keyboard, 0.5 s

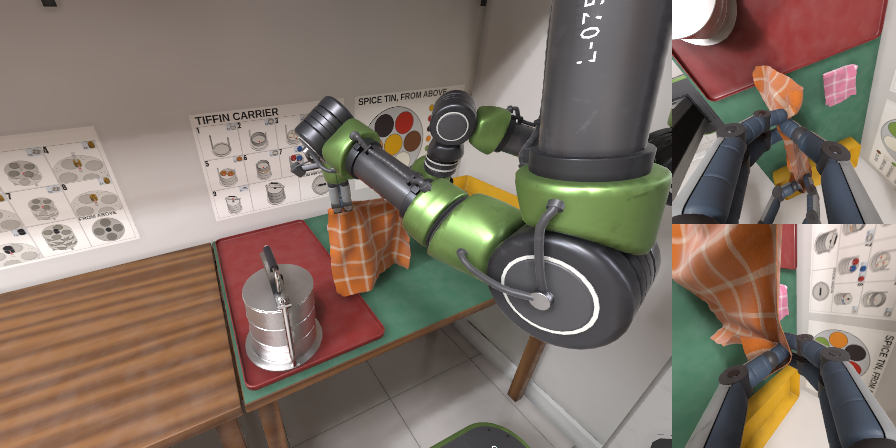R 144 311 673, -31 61 72, -29 -79 54, 0, tips 0 -2 145, 12 4 147, -12 4 148. L 3 305 612, 11 95 30, -3 -30 95, 0, tips 0 4 146, 12 -5 146, -12 -4 148. Base. Camera 570, -2 50 87, 100 4 0

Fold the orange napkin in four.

R> a8 f36 w31 k2 q1 l2 L> a8 f35 w32 i4 q3 l4
